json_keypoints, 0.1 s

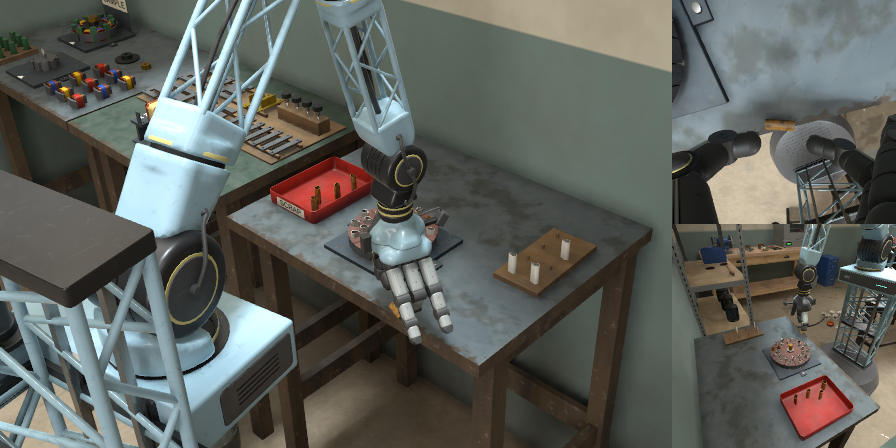R 534 -49 861, 0 0 -100, -51 -86 0, 48, tips 0 -37 158, 30 119 162, 0 34 160, -30 122 160. Camera -485 -715 1814, 66 52 -54, 58 -81 -7
{"arm": {"points": [534.3, -49.5, 980.9, 551.6, -20.2, 860.9, 517.1, -78.6, 860.8], "thumb": [0.0, -36.6, 157.8], "index": [30.3, 118.9, 162.1], "middle": [0.0, 34.5, 160.2], "ring": [-30.3, 121.7, 159.7]}}

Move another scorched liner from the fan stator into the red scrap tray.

{"arm": {"points": [534.6, -49.1, 972.5, 551.9, -20.1, 852.5, 517.4, -77.9, 852.4], "thumb": [0.0, -35.8, 157.9], "index": [30.3, 124.5, 156.4], "middle": [0.0, 34.3, 160.2], "ring": [-30.3, 125.8, 155.6]}}
